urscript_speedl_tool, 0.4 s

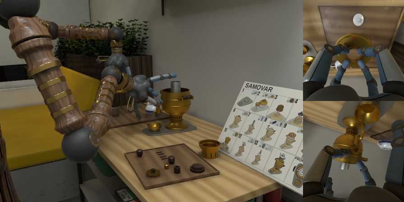R 18 281 1322, 67 48 56, -36 -45 82, 38, tips 0 -29 178, 135 0 166, 0 29 178, -136 0 165. L -197 255 1596, -1 100 0, -95 0 32, 42, tips 0 30 176, 32 1 177, 0 -32 176, -33 1 177. Base. Camera 451, -1 22 98, 100 4 0

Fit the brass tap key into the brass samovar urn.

speedl(in_tool([-0.062, -0.089, -0.087, 0.13, 0.26, -0.30]), a=5) # right
rq_move(203) # right
set_thumb([0.000, 0.001, 0.003]) # right
set_index([0.016, 0.000, -0.011]) # right
set_middle([0.000, 0.001, 0.002]) # right
set_ring([-0.009, 0.000, -0.008]) # right
speedl(in_tool([0.061, -0.208, -0.075, 0.00, 0.00, 0.00]), a=5) # left
rq_move(219) # left
set_thumb([0.000, 0.000, 0.000]) # left
set_index([0.000, 0.000, 0.000]) # left
set_middle([0.000, 0.000, 0.000]) # left
set_ring([0.000, 0.000, 0.000]) # left
set_base([0.000, 0.000, 0.000])
